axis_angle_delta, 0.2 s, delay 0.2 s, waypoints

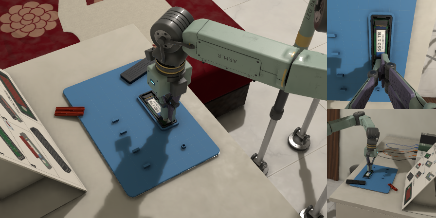R 661 -107 799, 1 0 -100, -100 9 -1, 0. Camera 1119 429 1628, -42 -50 -76, -79 61 3

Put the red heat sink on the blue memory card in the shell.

position: 5.7 -5.7 1.0; rotation: -0.39 -0.49 0.78 33.8; gripper: 0.0
